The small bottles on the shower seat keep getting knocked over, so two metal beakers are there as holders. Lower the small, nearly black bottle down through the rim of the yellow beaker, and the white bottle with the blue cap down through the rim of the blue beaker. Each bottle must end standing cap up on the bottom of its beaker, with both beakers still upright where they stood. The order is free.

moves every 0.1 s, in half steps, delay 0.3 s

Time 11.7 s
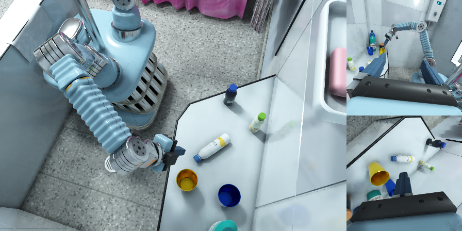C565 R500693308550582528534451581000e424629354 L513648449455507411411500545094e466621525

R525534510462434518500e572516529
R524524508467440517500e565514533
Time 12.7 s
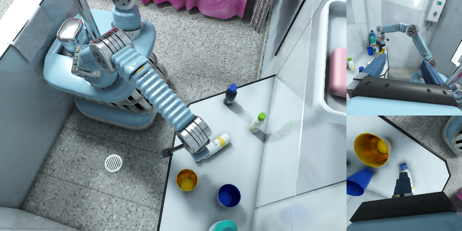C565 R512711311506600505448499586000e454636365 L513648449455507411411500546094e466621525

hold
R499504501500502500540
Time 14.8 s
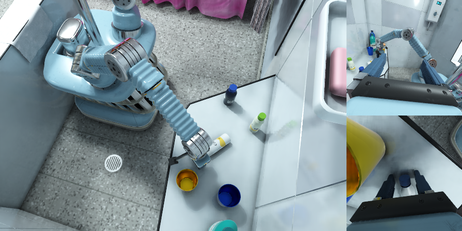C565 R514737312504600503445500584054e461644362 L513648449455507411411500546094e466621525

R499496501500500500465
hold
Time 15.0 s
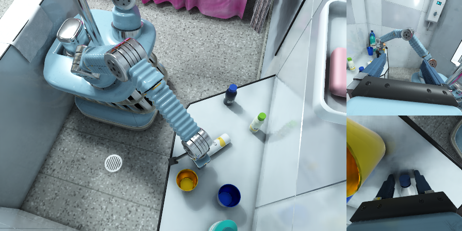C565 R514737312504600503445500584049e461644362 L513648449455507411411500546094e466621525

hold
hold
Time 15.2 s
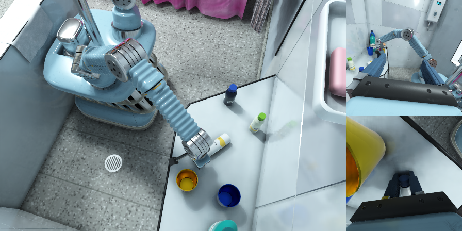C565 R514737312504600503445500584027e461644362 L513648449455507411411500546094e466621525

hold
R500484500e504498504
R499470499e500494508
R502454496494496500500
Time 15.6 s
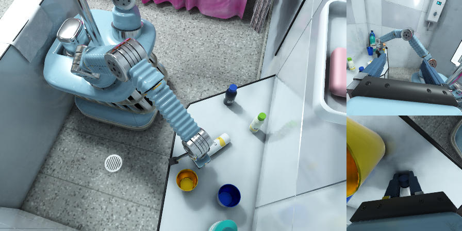C565 R514737312504600503445500584027e461644362 L513648449455507411411500546094e466621525

R502446493489492500500
R505440490482484501500
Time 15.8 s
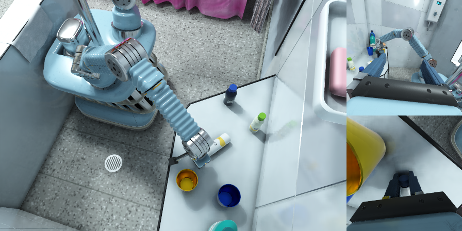C565 R514736312504600503445500584027e461644363 L513648449455507411411500546094e466621525

R503438486473478500500
R505442485469474501500
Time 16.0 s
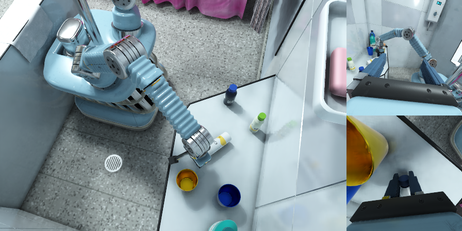C565 R514732311504600501444502583027e461642364 L513648449455507411411500546094e466621525

R506444483466474501500
R509446481466474501500
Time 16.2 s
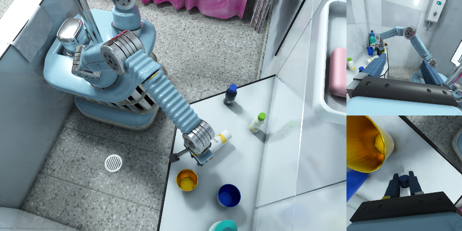C565 R515726310504600495439507579027e459640366 L513648449455507411411500546094e466621525

R508448479466474501500
R509450478469474501500
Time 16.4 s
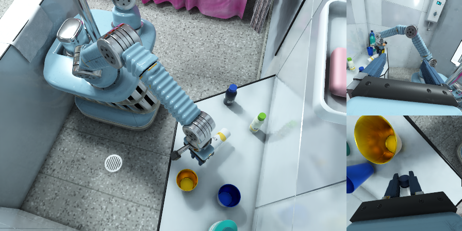C565 R515721308505599484433515572027e458637369 L513648449454507411411500546094e466621525

R509452478469472501500
R511452479467472500500
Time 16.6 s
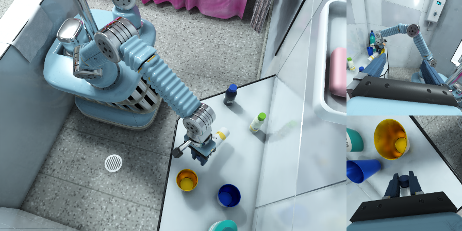C565 R516716306506596474427522564027e456634372 L513648449454507411411500546094e466621525

R511454479466474501500
R514454479466474501500e497486532
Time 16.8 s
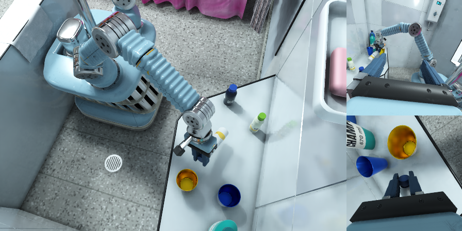C565 R517712304508593464421528555027e455632375 L513648449454507411411500546094e466621525

R514454477466474501500
R512456478467472500500
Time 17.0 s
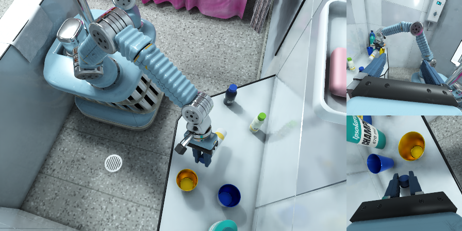C565 R518706302513587453415534541027e453629378 L513648449454507411411500546094e466621525

R512456478467474500500
R515456478467474500500
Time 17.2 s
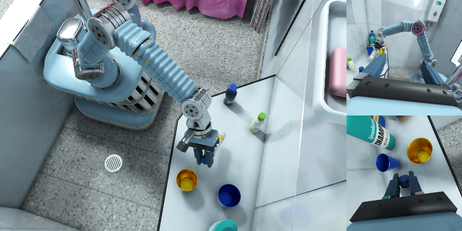C565 R520702299517582445412538529027e453628381 L513648449454507411411500546094e466621525

R517456477466474501500
R517456477466472501500
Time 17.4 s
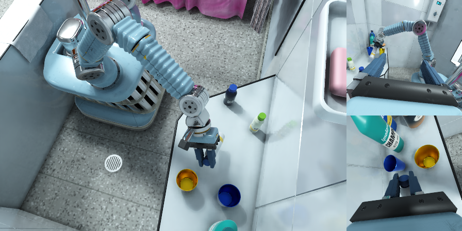C565 R521699298521577440410540520027e452627382 L513648449454507411411500546094e466621525

R516456479467472500500
R516456479467474500500
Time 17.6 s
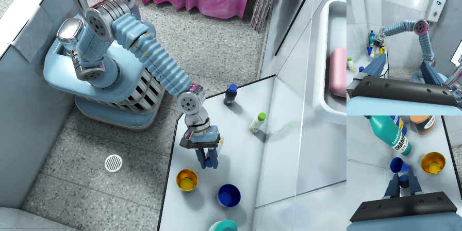C565 R523695296526570434409541507027e451626385 L513648449454507411411500546094e466621525

R517458477467474500500
R517458477466474501500
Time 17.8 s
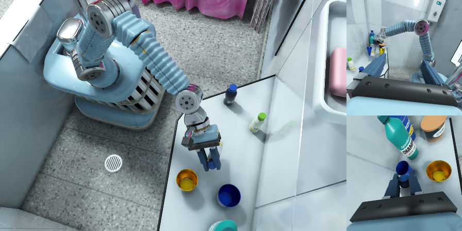C565 R524691293532563429409540494027e452626387 L513648449455507411411500546094e466621525

R517458477466474501500
R519456477466472501500
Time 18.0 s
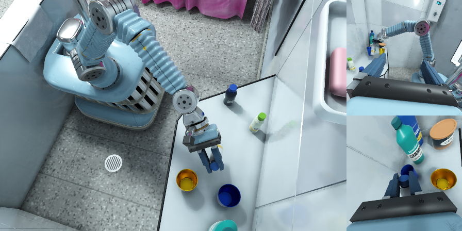C565 R526687291539555426410539482027e453626390 L513648449455507411411500546094e466621525

R519456477467472500500
R520456474467474500500e552540515
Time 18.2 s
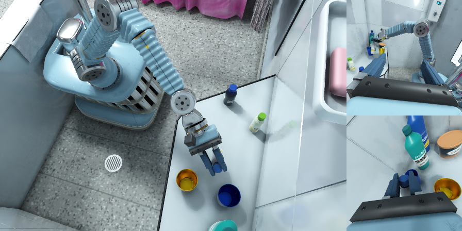C565 R528684289545547424412536470027e456627393 L513648449455507411411500546094e466621525

R520456474467474500500e551544505
R521458473467474500500e547544492
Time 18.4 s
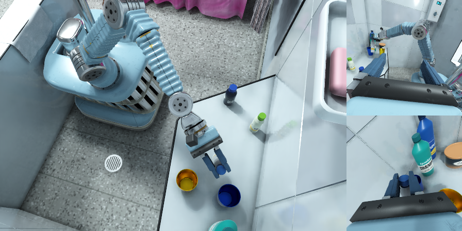C565 R530680287552539424415531458027e460630396 L513648449455507411411500546094e466621525

R522458471467472500500e542544481
R525458469466474499500e535542468
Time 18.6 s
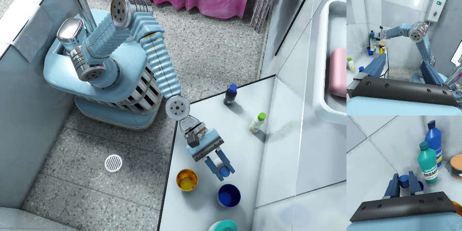C565 R532676284558531425419526448027e465633398 L513648449455507411411500546094e466621525

R524464467467474500500e532542457
R524478470470476500500e527542456
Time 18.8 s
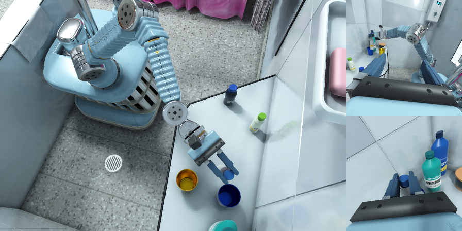C565 R534672282565523428424520438027e469637397 L513648449455507411411500545094e466621525

R520492474476480500500
R512506484483488499500
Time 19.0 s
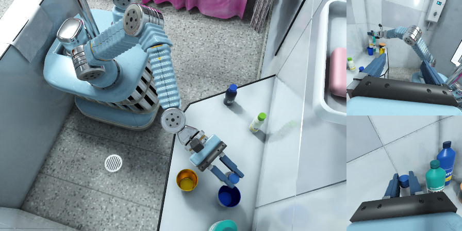C565 R537669278571515431430512430027e472641395 L513648449455507411411500545094e466621525

R506512492492492500500
R501510499
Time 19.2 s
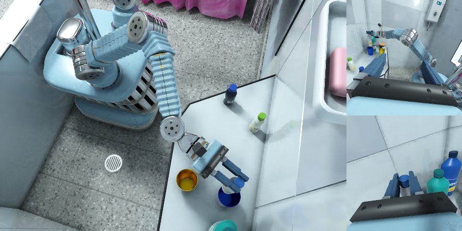C565 R539667275576509436436505424027e475645390 L513648449455507411411500545094e466621525

hold
hold
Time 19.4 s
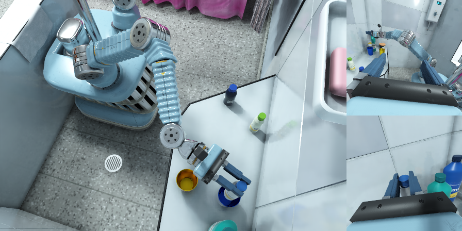C565 R540668274579506439439501421027e477648387 L513648449455507411411500545094e466621525

hold
R497506500
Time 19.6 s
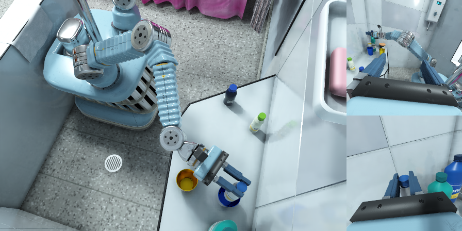C565 R541670274580506440440501420027e478650386 L513648449455507411411500546094e466621525

R497520500
R499544501
R499560501499500499500
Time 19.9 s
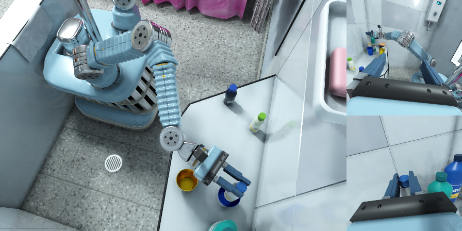C565 R541670274580506440440501420027e478650386 L513648449455507411411500546094e466621525

R499566501
R499564499
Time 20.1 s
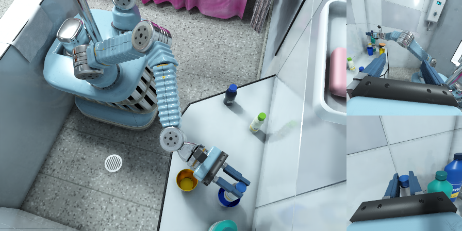C565 R540671274579506440439501420027e478651386 L513648449455507411411500546094e466621525

R499558501
R499554501
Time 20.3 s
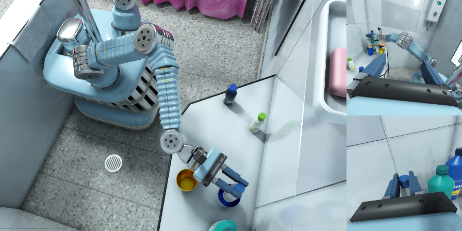C565 R541677274580506440439501420027e480654386 L513648449455507411411500546094e466621525

R499546501
R500538500
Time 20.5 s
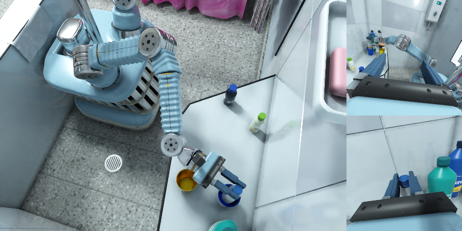C565 R541684274579505440439501420027e483658385 L513648449455507411411500546094e466621525

R497528500
R497522500
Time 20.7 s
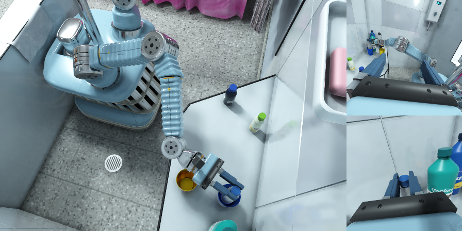C565 R540689274579505440439501420027e484661385 L513648449455507411411500546094e466621525

R499516501
R500510500
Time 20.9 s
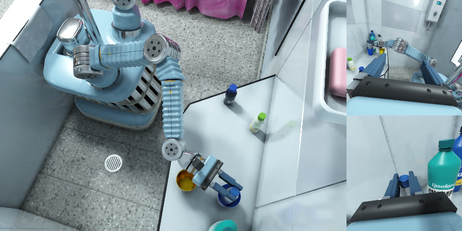C565 R541694274580505440439500420027e485664384 L513648449455507411411500546094e466621525

hold
hold
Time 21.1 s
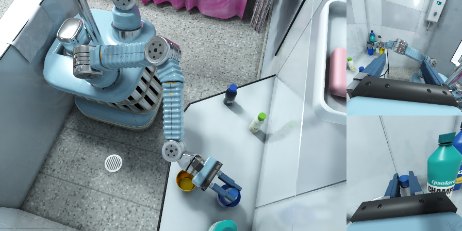C565 R540696274579505440439501420027e486665384 L513648449455507411411500546094e466621525

hold
hold
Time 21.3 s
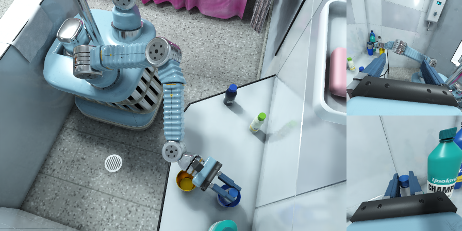C565 R541698274579505440439501420027e486666384 L513648449455507411411500546094e466621525

hold
R499498501
R499500501
R499504501
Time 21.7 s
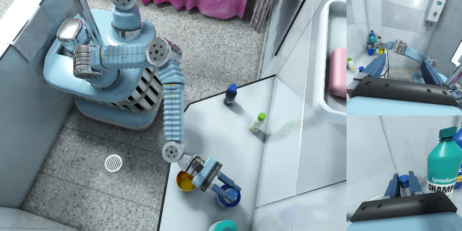C565 R541698274579505440439501420027e486666384 L513648449455507411411500546094e466621525

R499504501
R499504501
R500504500
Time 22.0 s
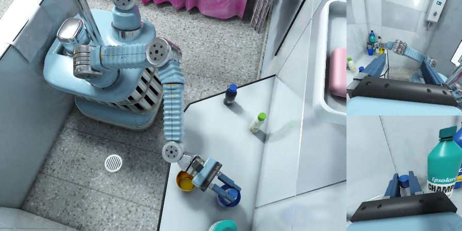C565 R541698274580505440439501420027e486666384 L513648449455507411411500546094e466621525

R499506499
R500496500
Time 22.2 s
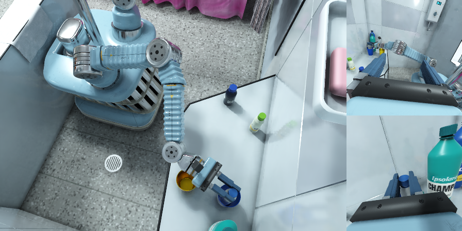C565 R541699274580505440439501420027e487667384 L513648449455507411411500546094e466621525

hold
hold
